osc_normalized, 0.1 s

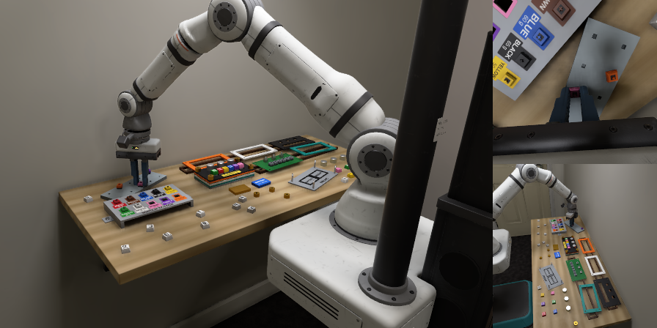R 639 241 28, 0 0 -100, 68 73 0, 14. Camera -328 664 498, 71 -59 -37, -63 -78 3

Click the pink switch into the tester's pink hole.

[0.000, 0.000, 0.000, 0.000, 0.000, 0.000, 1.00]
